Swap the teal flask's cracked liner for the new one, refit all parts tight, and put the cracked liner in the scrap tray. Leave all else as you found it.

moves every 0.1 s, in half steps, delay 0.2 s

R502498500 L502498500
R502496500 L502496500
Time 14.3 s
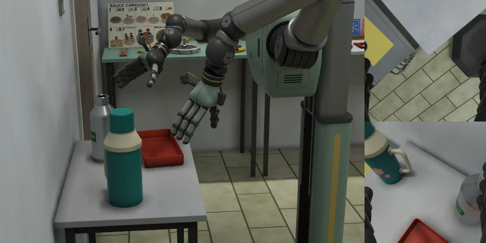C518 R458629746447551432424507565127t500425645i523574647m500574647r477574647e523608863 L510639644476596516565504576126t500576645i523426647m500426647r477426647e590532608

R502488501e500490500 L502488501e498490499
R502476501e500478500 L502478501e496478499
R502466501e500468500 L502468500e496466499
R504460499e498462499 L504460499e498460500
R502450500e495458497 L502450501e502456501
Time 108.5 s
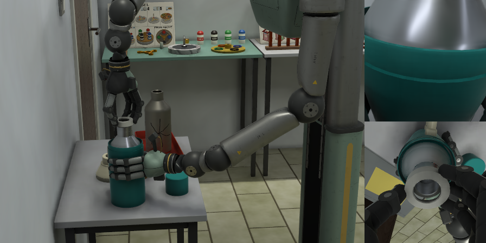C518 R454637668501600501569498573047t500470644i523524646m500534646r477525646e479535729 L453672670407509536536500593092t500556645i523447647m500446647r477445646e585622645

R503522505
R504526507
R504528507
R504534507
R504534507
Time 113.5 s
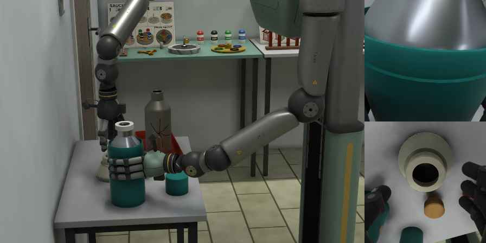C518 R438671716500600500530500595086t500448645i523550647m500551647r477550646e475551760 L453672670407509536536500593092t500556645i523446647m500446647r477445646e585622645

R504550499500500500500
R504544499
R504532499e514540488
R504516499e509530496
hold
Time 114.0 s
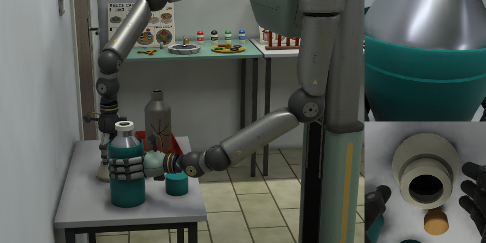C518 R439683716500600500530500595086t500448645i523550647m500551647r477550646e477559755 L453672670407509536536500593092t500556645i523446647m500446647r477445646e585622645

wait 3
Rt500501500i500498500m500499500r500498500
R500498502t500505500i500495500m500495500r500494500
Rt500508500i500491500m500492500r500491500
Rt500511500i500489500m500490500r500489500
Ri500489500m500489500r500489500
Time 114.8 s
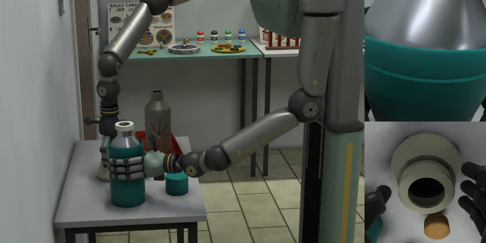C518 R439685716500600500530500595083t500449645i523549647m500550647r477548646e478562755 L453672670407509536536500593092t500556645i523446647m500446647r477445646e585622645

Rt500506500i500489500m500488500r500488500
Rt500506500i500488500m500488500r500488500
Rt500499500i500489500m500500499r500489500
Rt500512498i500497499m500495499r500498499
Rt500525495i500494498m500489498r500495498 Lt500468499r500518499
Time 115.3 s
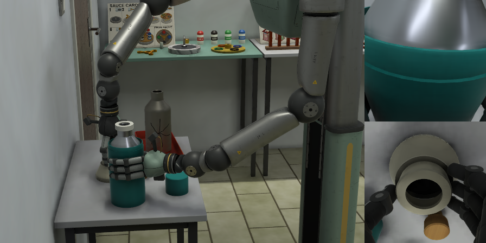C518 R439685716500600500530500595060t500459645i523533647m500536647r477532646e478563755 L453672670407509536536500593092t500556645i523446647m500446647r477445646e585622645

R502496501t500535490i500490497m500483497r500490497
R502478501t500531491i500487497r500488497
R502454500500498500500t500533490i500483496m500477495r500483496
R502426500500494500500t500532490m500476495
R504408499500492500500
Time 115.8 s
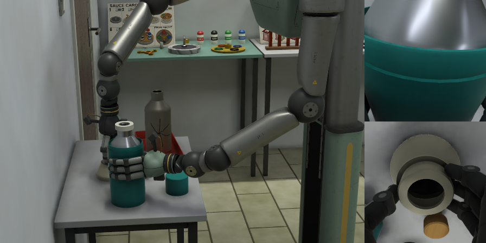C518 R439683716500600500530500595057t500463644i523530646m500538647r477530646e478561756 L453672670407509536536500593092t500556645i523446647m500446647r477445646e585622645

R504394493500490500500r500484496
R506390490500488500500
R507388486502488500500
R509390479501490498500
R512392472500490498500
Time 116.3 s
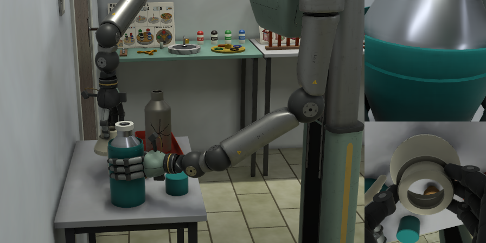C518 R439659714499600500522501598057t500463644i523530646m500537647r477529646e474544764 L453672670407509536536500593092t500556645i523446647m500446647r477445646e585622645

R514394466500490500500
R518398456502490500500
R524406445502488500500
R527418432500488500500e506452447
R532432420500490498500
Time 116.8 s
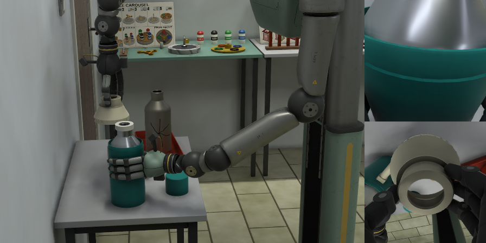C518 R442630706500600500512500599057t500463644i523530646m500537647r477529646e474527764 L453672670407509536536500593092t500556645i523446647m500446647r477445646e585622645

R536452409500490498500
R540474400500488500500
R540500402500488500500
R536522411500490500500
R526538438500494500500
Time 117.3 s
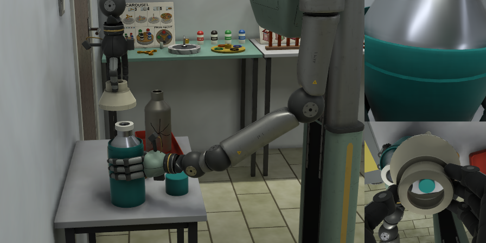C518 R450614683500600500501500600057t500463644i523530646m500537647r477529646e476518747 L453672670407509536536500593092t500556645i523446647m500446647r477445646e585622645

R515546468498496500500
R508552490
R504556499
R503560503
R502560501
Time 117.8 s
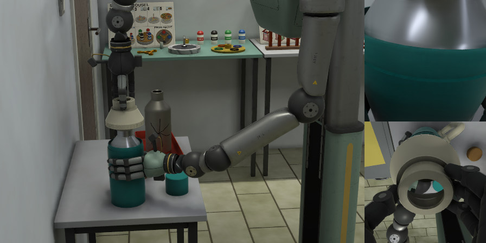C518 R456625668500600500496500600057t500463644i523530646m500537647r477529646e478525733 L453672670407509536536500593092t500556645i523446647m500446647r477445646e585622645

R502548501
R502530501
R502514501
hold
hold
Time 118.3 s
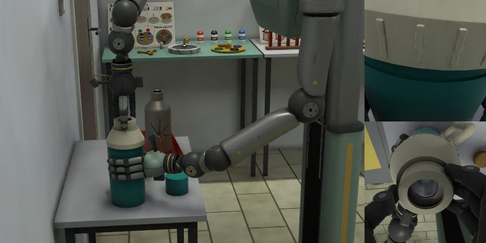C518 R455639668500600500496500600057t500463644i523530646m500537647r477529646e479534730 L453672670407509536536500593092t500556645i523447647m500446647r477445646e585622645

R504502501500526500500
R504502501500556500500
R504502501498580500500
R504502501498594499500
R502502501498598499500e499520506
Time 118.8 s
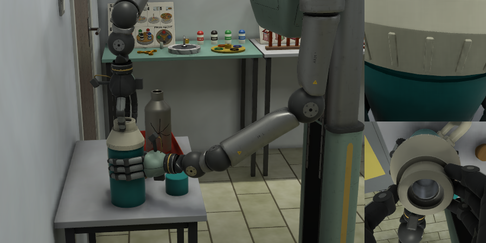C518 R455639668500600501516499599057t500463644i523530646m500537647r477529646e479536730 L453672670407509536536500593092t500556645i523446647m500446647r477445646e585622645

R502502501500600500500e502512500
R504502501500602500500e501504498
R504502501500602500500e501504498
R505502503498600500500e499502502
R504502501498602500500
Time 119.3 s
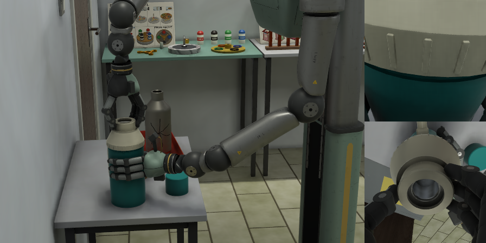C518 R455639668500600500588500548057t500463644i523530646m500537647r477529646e478540731 L453672670407509536536500593092t500556645i523446647m500446647r477445646e585622645

R504502501500602500500e501508496
R504502501500600500500e501502494
R504502501500600500500e501500498
R504502501500602500500e501502496
R504502501500600500500e501506496
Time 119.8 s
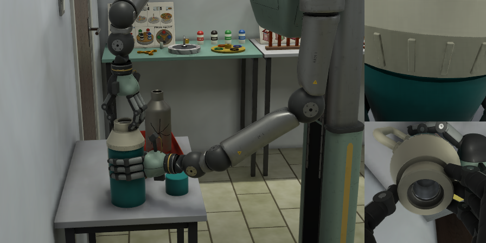C518 R455639668500600500591500458057t500463644i523530646m500537647r477529646e478540732 L453672670407509536536500593092t500556645i523446647m500446647r477445646e585622645

R504502501500600500500e501504496
R504502501500602500500e501504496
R504502501500600500500e501502496
R504502501500600500500e501502494
R504502501500600500500e501504494
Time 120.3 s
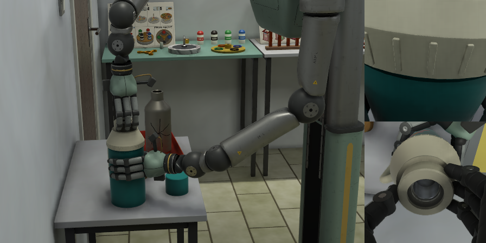C518 R455639668500600500518500402057t500463644i523530646m500537647r477529646e478541732 L453672670407509536536500593092t500556645i523446647m500446647r477445646e585622645

R504502501500600500500e500500492
R504502501500602500500
R504502501500602500500e501506494
R502502501500598498500
R502502500500582498500
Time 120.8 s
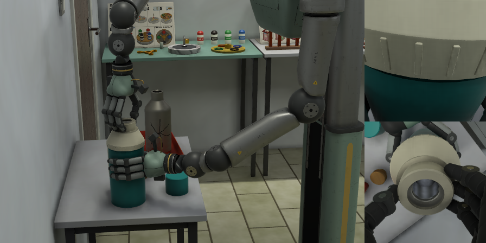C518 R455639668499600500431500427057t500463644i523530646m500537647r477529646e478541732 L453672670407509536536500593092t500556645i523446647m500446647r477445646e585623645

R502502501500562500500e501516496
R504502501500534500500
R504502501500512500500
hold
hold
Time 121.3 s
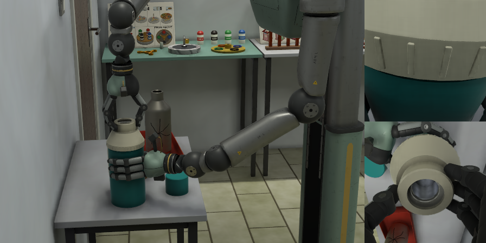C518 R455640668500600500401500484057t500463644i523530646m500537647r477529646e478543733 L453672670407509536536500593092t500556645i523446647m500446647r477445646e585623645

R502500501t500525494i500487497m500482497r500488498
Rt500509498i500496499m500494499r500496499
Rt500499500i500501500m500501500r500501500
hold
Ri500501500r500501500
R504502501500498500500t500499500m500501500
R504502501500490500500t500498500i500503500m500503500r500503500
R502500501500478500500t500493500i500509500m500507500r500510500
R502500500500456498500t500491500i500515500m500508500r500516500
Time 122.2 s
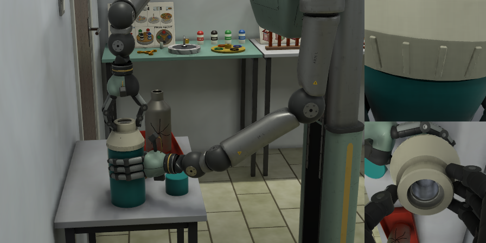C518 R455640668500600500401500485062t500460644i523532646m500539647r477531646e478543733 L453672670407509536536500593092t500556645i523446647m500446647r477445646e585623645

R502498501500438500500t500494500i500511500m500505500r500513500
R502496501500418500500t500498500i500505500m500501500r500506500e504474491
R502496501500400500500m500498500r500501500
R502498501500394500500r500499500
R501500504500394500500
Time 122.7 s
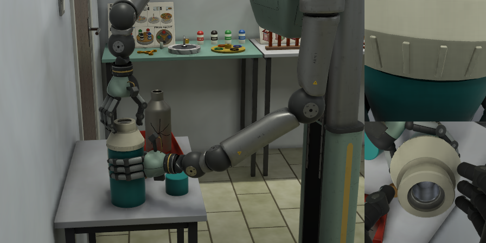C518 R455640668500600500419500441076t500453645i523545646m500547647r477546646e478540731 L453672670407509536536500593092t500556645i523446647m500446647r477445646e585622645

R501498504500394500500e503472487
R502498501498394500500
R502498501498392500500e508466484
R503498503500394500500
R502496501500396502500e505486488
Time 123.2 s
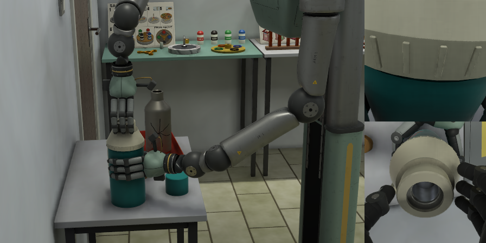C518 R455640668500600500507500400074t500454645i523545646m500545647r477545646e479532729 L453672670407509536536500593092t500556645i523446647m500446647r477445646e585622645

R502498501500394500500e501504496
R501500504500394500500e500504500
R500500502500392500500e500502498
R502498501500392502500e500504498
R502496501500394502500e500502500
